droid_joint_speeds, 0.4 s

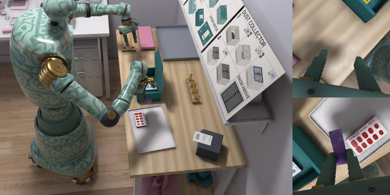R joints 65 33 -58 106 105 -134 132, 506 -172 113, 13 -6 -99, -40 -92 0, 20. L joints 47 54 -31 114 110 -109 17, 488 261 153, 19 -33 -93, -86 -50 0, 50. Torso joints 267. Base. Camera 323 -1259 1348, 12 66 -74, 99 -13 4

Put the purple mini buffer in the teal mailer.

[-0.01, -0.42, -0.01, -0.19, -0.11, -0.07, -0.50, 0.84, 0.00, 0.00, 0.00, 0.00, 0.00, 0.00, 0.00, 0.55, 0.000, 0.000, 0.000, 0.000]
